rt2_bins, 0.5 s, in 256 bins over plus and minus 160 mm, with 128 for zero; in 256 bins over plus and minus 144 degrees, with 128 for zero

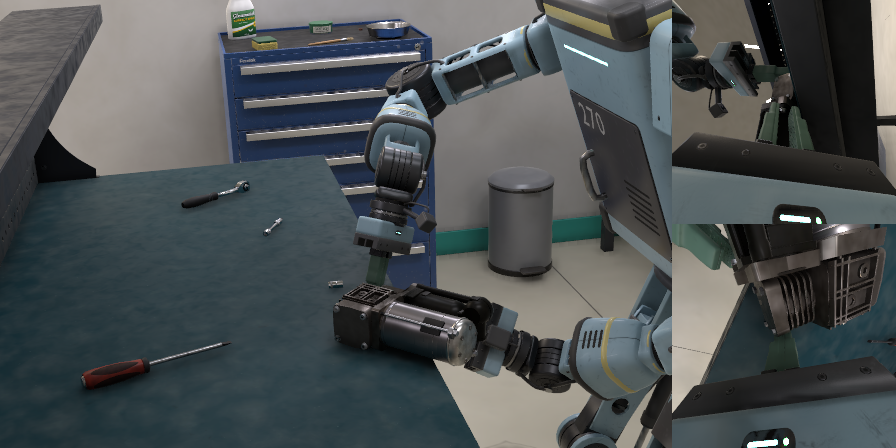R 474 -55 38, 30 29 -91, 62 66 42, 0. L 376 -6 2, 88 -20 43, 47 49 -73, 15. Base. Camera 712 1391 697, -12 -93 -34, -99 14 -5

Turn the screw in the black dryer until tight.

0 128 128 128 128 128 128 255 128 124 132 129 128 128 255 128 128 128
